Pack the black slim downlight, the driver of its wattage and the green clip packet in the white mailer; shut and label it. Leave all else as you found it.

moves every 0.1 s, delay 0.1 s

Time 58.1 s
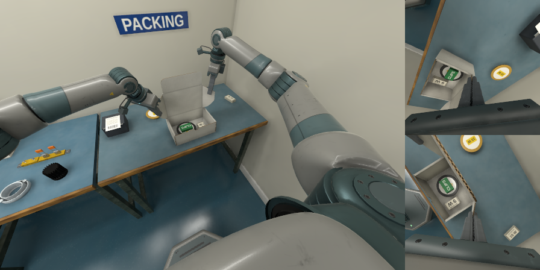C548 R505605425485599506529498596002e572562362 L440614391514588545406498533002e377552294

R498503486504524503500e517508494 L513503494505477501500
R497503486504524504500 L513503495505477501500e520499513
R497503486504523504500 L514503495506477500500
R497504486504523505500 L513504496507478500500
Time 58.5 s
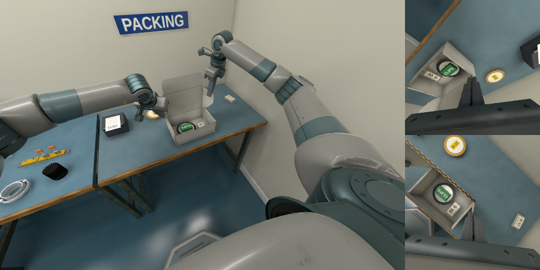C548 R504605421484598515554495584002e579565360 L444615389499585552400495506002e381551297

R497504486505522506500 L514505496508478501500
R497505486506522507500 L513506497509479500500
R497506486506522508500 L513506497510479500500
R498507486507521509500 L513507497511480500500
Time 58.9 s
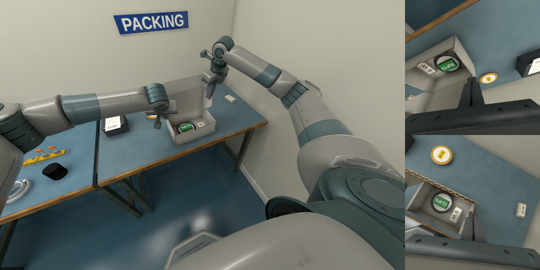C548 R504606417483595526574495567002e585568358 L448616388484580558402495480002e389552301

R498508485508519510500 L513508497512481501500
R499510485510517511500 L512510496515483501500
R500511484512515512500 L511511495516485502500e529520510
R503514485514510512500 L509513494518490505500e527513509
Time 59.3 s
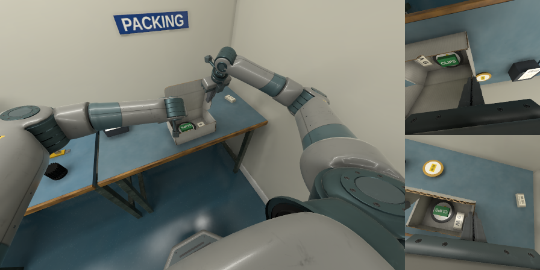C548 R503609413480589540588499548002e592573354 L452619387469570565409499458002e398558305

R504515485516505511500 L506514493518495507500e524505508
R505514487515501508500 L504513493516499507500e523497508
R504511489512500506500 L503510494512501506500e520493507
R502507493508500503500 L501506496507501504500e514492505
